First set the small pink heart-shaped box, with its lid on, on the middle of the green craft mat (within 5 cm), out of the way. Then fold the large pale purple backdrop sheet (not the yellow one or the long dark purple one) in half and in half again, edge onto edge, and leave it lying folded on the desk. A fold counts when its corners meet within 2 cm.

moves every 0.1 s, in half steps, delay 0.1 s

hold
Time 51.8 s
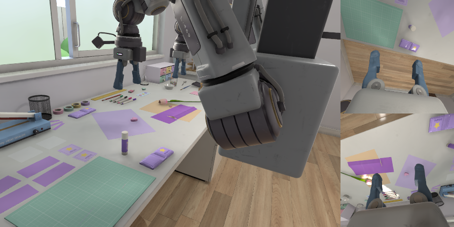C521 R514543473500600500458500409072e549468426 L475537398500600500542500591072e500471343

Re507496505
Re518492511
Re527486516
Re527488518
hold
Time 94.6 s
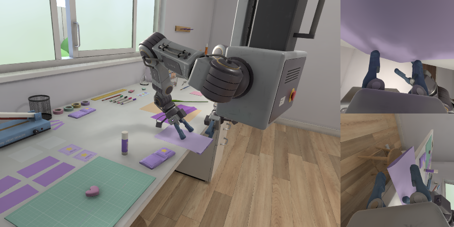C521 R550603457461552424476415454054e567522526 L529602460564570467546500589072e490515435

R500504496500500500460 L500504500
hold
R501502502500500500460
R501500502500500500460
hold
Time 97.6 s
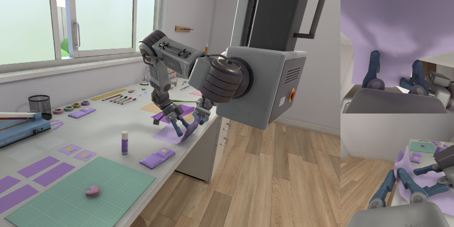C521 R540587462479508402406470517001e577530533 L524599461564570467546500589072e490513435

L385488514
L392494511
L413496508
L447498505
hold
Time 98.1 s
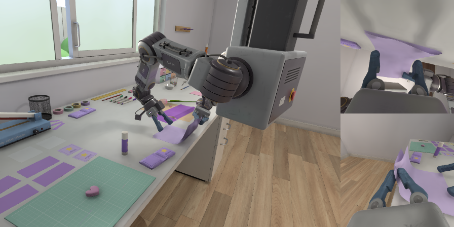C521 R539587462479508403406470517001e577530533 L504596464564570467546500589072e489514434

L491500500
hold
hold
hold
L497510499
L494518501
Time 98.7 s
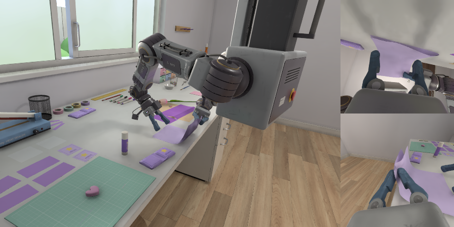C521 R539587462479508402406470517001e577530533 L502596464564570467546500589072e490515435

L493528499500502500500
R498500501499500498500 L493532499
R490498502495502489500 L495530498
R482494504488504479500 L497522499
R469492508480508463500
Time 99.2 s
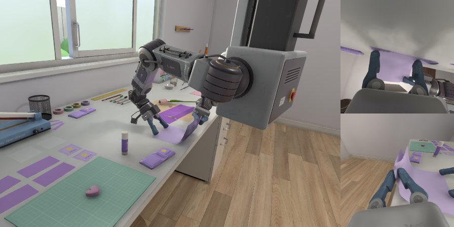C521 R539586462479508402405473518001e577530533 L501601464564570466547500588072e490519436

R462490513472510449500 L500506500
R458492518467516440500
R460494519468522438500
R463498520473530438500
R465500519477536438500
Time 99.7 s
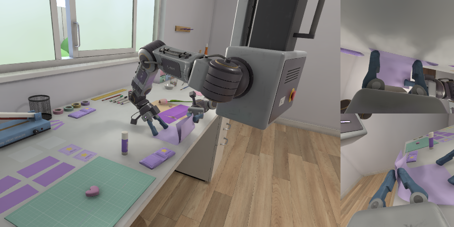C521 R531585465471498404405513529001e581538534 L501602464564570466547500588072e490520436

R467504518482540438500
R468506517486540438500
R470508516491540438500
R472510515494538436500
R474514515497536433500
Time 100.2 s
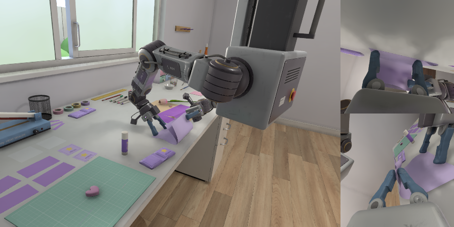C521 R524586469447506416431554547001e587538536 L501602464564569466547500588072e490520436

R476516514499532432500
R476520514498526430500
R477522513497522428500
R477524513494518427500
R479526512492514426500
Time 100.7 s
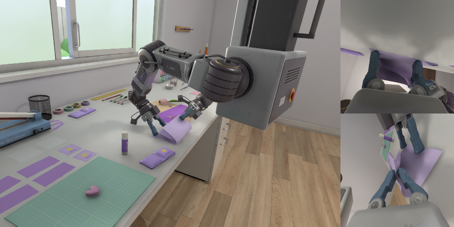C521 R519590471440532427475579555001e587530537 L501602464564569466547500588072e490520436

R483530510489510426500
R486534507486506429500
R489542505486504442500
R493546503487502458500 L500504500
R496538502491500476500 L500500500
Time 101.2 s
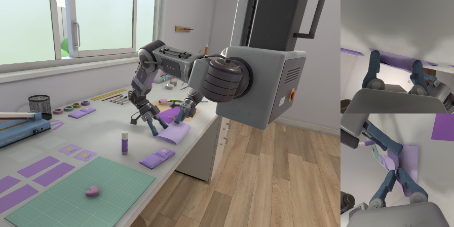C521 R516597473457551426517586549001e580525534 L501602464563570466547500588072e490520436

R498524501 L500492500501500502500
R500512500 L498470501505500511500
L496448502513500523500
L493430503520500537500
R500502500 L493424503525500548500
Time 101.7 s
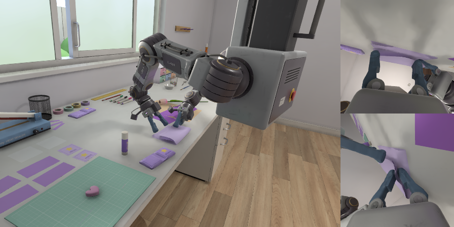C521 R516601473460552424524586546002e577528533 L500595464556578471547500588072e490510434

L495432503524500546500
L498448501521500539500
L499468498514500524500
L500484500
hold
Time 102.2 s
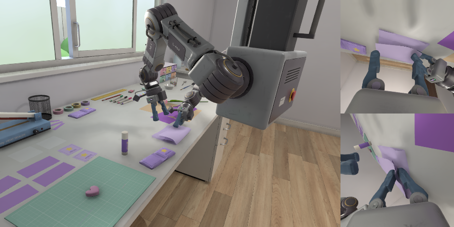C521 R516601473460552424524586546001e577528533 L499586464535592482547500589072e494493428

hold
hold
L506500499503500507500
L514500498507500514500
L524498495512500525500
L532498494518500533500
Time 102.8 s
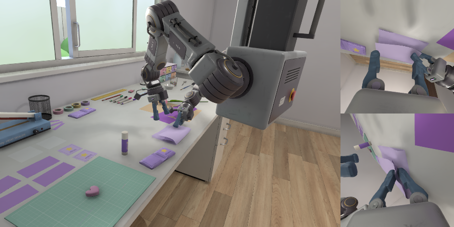C521 R516601473460552424524586546001e577528533 L501585464530594484547500588072e496490427

L539496495521500541500
L543500493521500541500
L549516490518500533500
L554536488514500524500
L554552483
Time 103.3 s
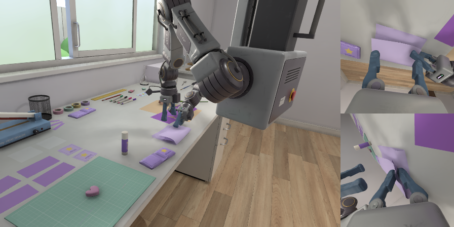C521 R516601473460552424524586546001e577528533 L508586463507600496546500589072e504483426

L552562480503500507500
L542560482
L533554485
L522542490
L512528492
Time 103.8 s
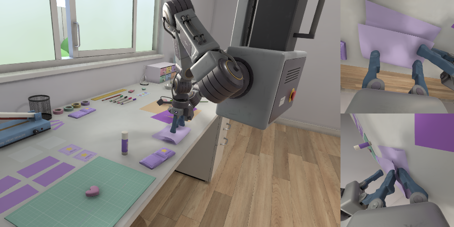C521 R516601473460552424524586546001e577528533 L518597460500600499546501589072e507488434

L504508498
L496488502
L496470502
L502458499
L513460494
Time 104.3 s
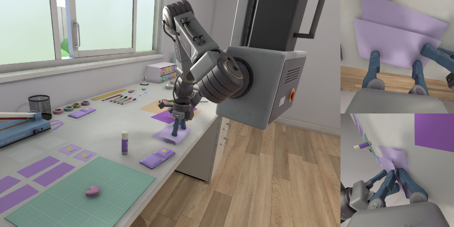C521 R516601473460552424524586546001e577528533 L518598459500600500546500589072e507489435

L519468489
L517482490
hold
hold
hold
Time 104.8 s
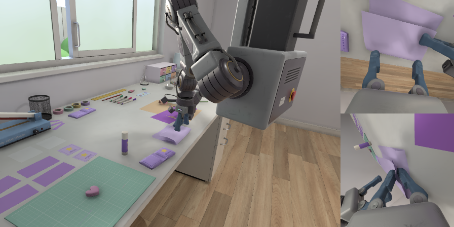C521 R516601473460552424524586546001e577528533 L521592458500600500546500589072e509484431

hold
L505516497500496500500
L509532496500494500500
R502500499 L513544494500494500500
R504498498 L510548493500494500500
R507496497 L510542493
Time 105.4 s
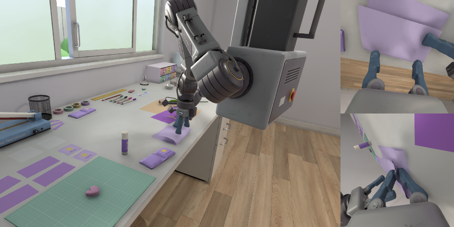C521 R516601473460552424524586546001e577528533 L523597457500600500544500590072e508488435

R509496496 L508536494
R509500496 L507524497
R507502497 L507516497
L504496498
R502502499 L502478499
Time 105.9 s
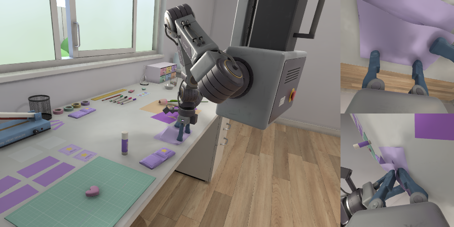C521 R517601472460552424524586546001e578528533 L524603456500600500543500590072e508492438

L496458500498502496500
R500502500 L485446505495502489500
L460452514485502474500
L431464524477502456500
L409476532469504439500
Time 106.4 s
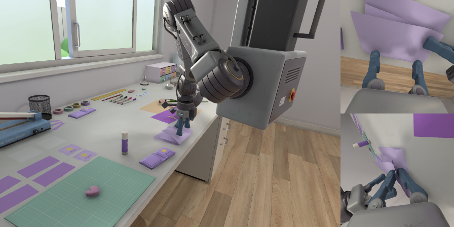C521 R517601472460552424524586546001e578528533 L522595457505600497543500590072e506487432

L396484534467504429500
L404498530467504429500
L420512522469504435500
L451532512473504447500
L476546505478502457500
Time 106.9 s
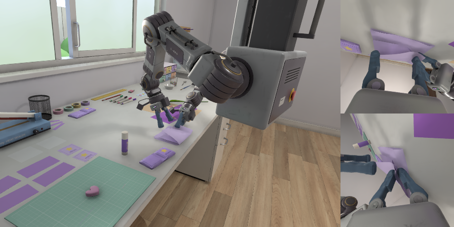C521 R517601472460552424524586546001e578528533 L504593463547585476546500589072e492501431

L496550500485502472500
L504544498491500482500
L504532498
L502522499
hold
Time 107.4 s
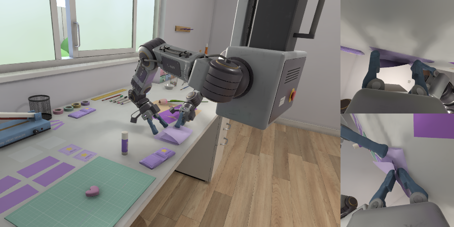C521 R517601472460552424524586546001e578528533 L501601464564570467547500589072e490519436

hold
hold
L504500498
L505498496498498501500
L507498492498496501500
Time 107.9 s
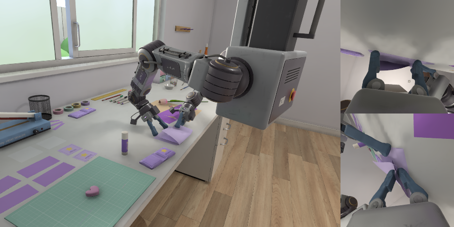C521 R517601472460552424524586546001e578528533 L501602464564569467546499589072e490520436

L509500487
R500498500 L508502489500496500500
R502492499501500502500 L506504493
R505476497507498514500
R511462495511496532500
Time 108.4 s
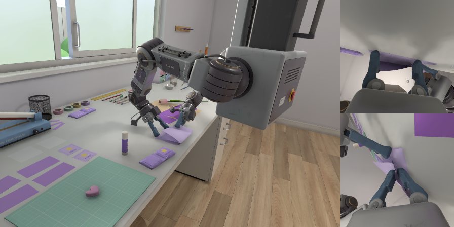C521 R518600472460552424522586547001e578527533 L502602462565569468544500590072e488519434

R515456490514494553500
R519458489515492568500
R521462488513490578500
R523468487511486583500
R525474488506480583500
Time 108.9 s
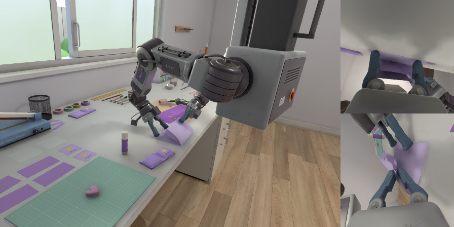C521 R521592471445539426486582555001e584526536 L502602462565569468544500590072e488519434

R527478487504476582500
R527482487501468581500
R529484486500462580500
R531488485502458579500
R533492485505454577500
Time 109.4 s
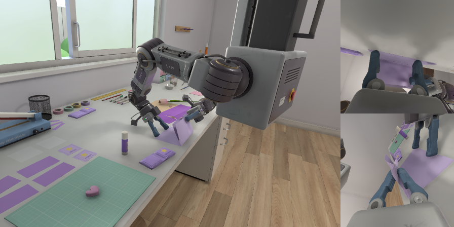C521 R526588468447510416434558548001e588536537 L502602462565569468544500590072e488519434

R535494481511454574500
R535498481519456573500
R539502479525462572500
R540504481530468572500
R542510480535474574500
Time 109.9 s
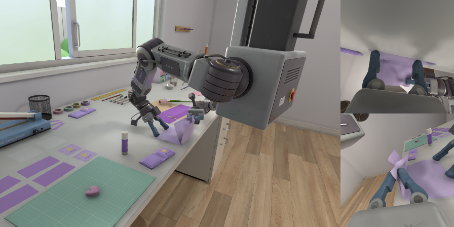C521 R534587464475499403403504525001e581538533 L502602462565569468544500590072e488519434

R542514480540480574500e457446483
R539518479542482575500
R538522482543484573500
R534526484547482571500
R533530485550482569500
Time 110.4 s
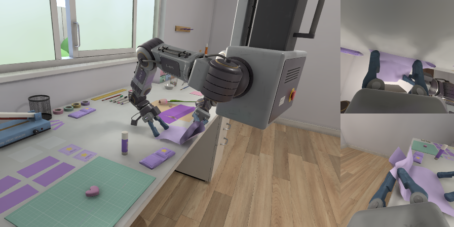C521 R541590461483515403411455509001e574529531 L502602462565569468544500590072e488519434

R529534486552482568500
R527536487554484567500
R522540490554488567500
R518538491552490568500 L502506499
R515536495545492558500
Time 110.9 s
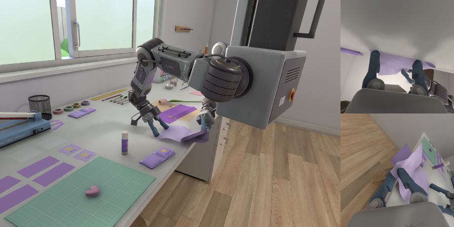C521 R546597458479540411443421478001e567519525 L502602462565569468544500590072e488519434

R512528497536494547500
R506518499523498529500
hold
hold
hold
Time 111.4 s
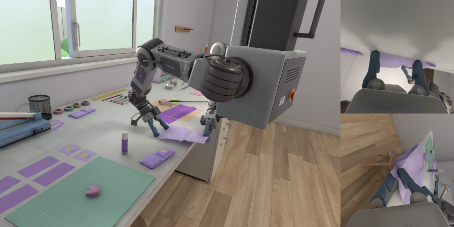C521 R548601458470551419465415460001e564518523 L502602462565569468544500590072e488519434

hold
R500492500492500488500
R498484501484498476500
R495474503471500458500
R491466504461500445500
R487462506452504436500
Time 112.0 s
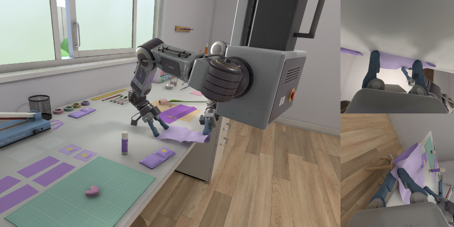C521 R547599458477546415453418468001e565517523 L502602462565569468544500590072e488519434

R484462508450508435500 L502502499
R484470508456510445500 L502492499
R486478509466508456500 L504480498
R491486504478506473500 L517466499
L534460497500498500500
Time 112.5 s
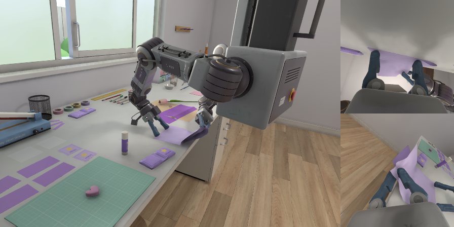C521 R544593459486527405425435492001e569522527 L502601462565569468544500590072e488518434

L569468496
L599482493500496500500
L603492493
L589496496500496500500
L556498498
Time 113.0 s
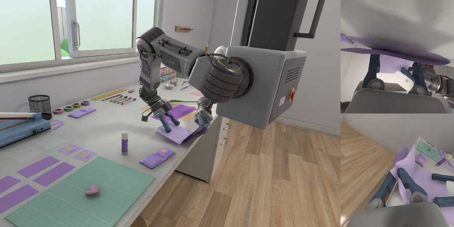C521 R544592459487523404421439496001e570524528 L516596461565570469543500590072e488510432

hold
hold
hold
hold
L500500500
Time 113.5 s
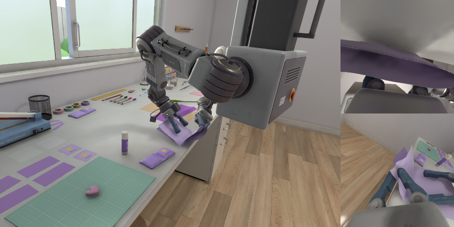C521 R544592459487523404421439496001e570524528 L523595461565570470542500591072e488510432

hold
hold
hold
L505508497
L511516495
L516526492
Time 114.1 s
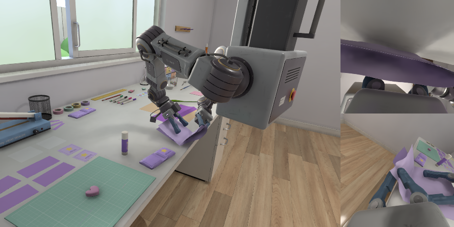C521 R544592459487523404421439496001e570524528 L523596460565570470542500591072e488510432

L518532491
R498498501 L514532493
R495492503498500496500 L509526496
R487480506491504486500 L504516498
R476470511483508473500 L500510500
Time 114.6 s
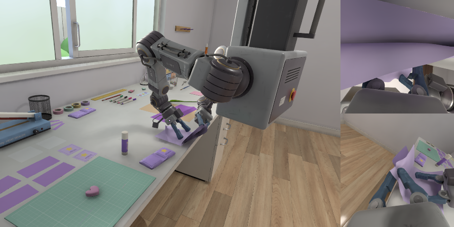C521 R543591460487523404420440497001e570523528 L526602459565570470542500591072e488514433

R469468515473512457500
R466470516468512447500
R462476518465512441500
R460480519467512440500
R463484520470510441500
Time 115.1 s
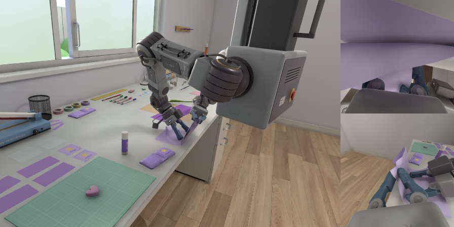C521 R537585462485509402406469512001e575528531 L526602459565569470542500591072e488514433

R467486518475508448500 L498502501
R476490514482504462500 L495494503
R486494507 L486484504
L475476503501488502500
L464472499500474504500
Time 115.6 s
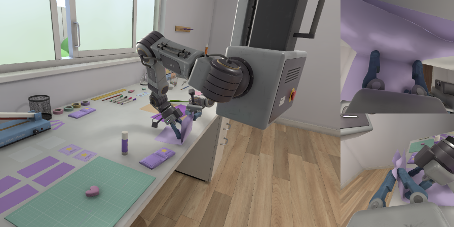C521 R531583465482500402402499518001e578536533 L525601460565570470541500591072e488514433

R499500498499500498500 L452476492501448506500
L441484484500428509500
L435492475501412511500
L434494472499408512500
L442496475501418511500
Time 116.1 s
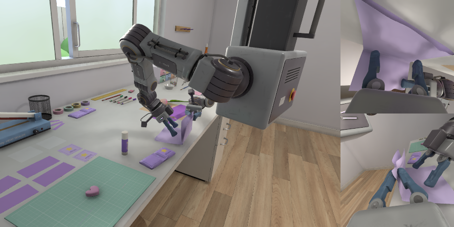C521 R531583465482500402402500518001e579536533 L514597457568574499500501600072e479510417

L453496480502434508500
L471498490500458504500
hold
hold
hold
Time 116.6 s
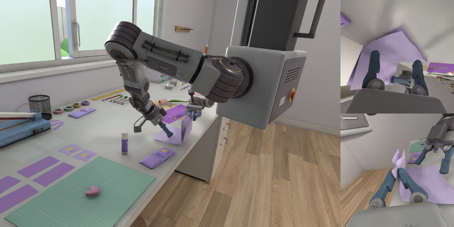C521 R531583465482500402402500518001e579536533 L507596454560576523464500593072e474509398

hold
L500508496500494500500
L499518494500486500500e493520481
L500528491500482500500
R498500501 L500532491500482500500
R494500505497500495500 L499528494
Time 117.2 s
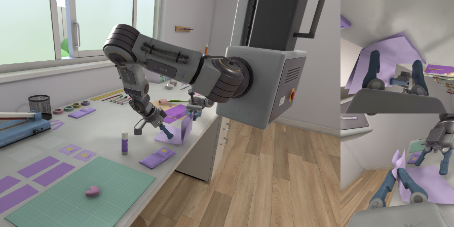C521 R531583465482500402402500518001e579536533 L506599453558576527457500590072e472513395

R486500509496498486500 L499522498
R471500514490500469500
R458500520487504453500 L500506500500498500500
R454502520486516442500
R456504519490530436500
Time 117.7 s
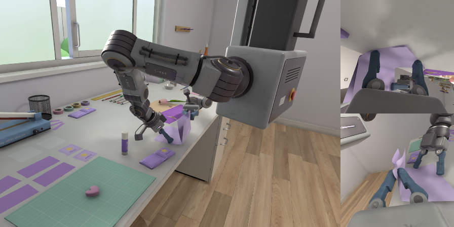C521 R527583467483498402403515517001e579539532 L506602453557576530454500589072e472514394

R459506515496538435500
R462508513501542436500
R464512513504540434500
R466516512508538432500
R468518513510534431500
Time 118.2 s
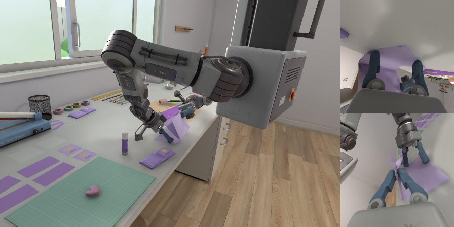C521 R519584470461507408425556536001e583537534 L506602453557576530453500588072e472515394

R470520512510530429500
R472524511510524427500e473446490
R473528508507518426500e465456486
R476530509504514425500e457464480
R477532508503510426500
